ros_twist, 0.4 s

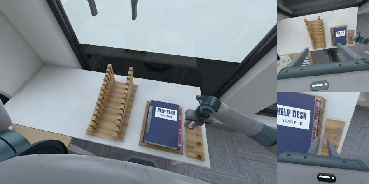R 438 -252 96, 0 0 -100, 1 -100 0, 35. L 538 181 657, 0 0 -100, 0 -100 0, 128. Base. Head 12 54. Camera 127 14 818, 57 12 -82, 20 -98 0

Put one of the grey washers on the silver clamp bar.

right_twist: {linear: {x: -0.006, y: -0.141, z: -0.053}, angular: {x: 0.00, y: 0.00, z: 0.00}}
right_gripper: {position: 0.035}
left_twist: {linear: {x: 0.000, y: -0.001, z: 0.000}, angular: {x: 0.00, y: 0.00, z: 0.00}}
left_gripper: {position: 0.128}
cmd_vel: {linear: {x: 0.000, y: 0.000}, angular: {z: 0.000}}
head: {pan: 0.00, tilt: 0.00}
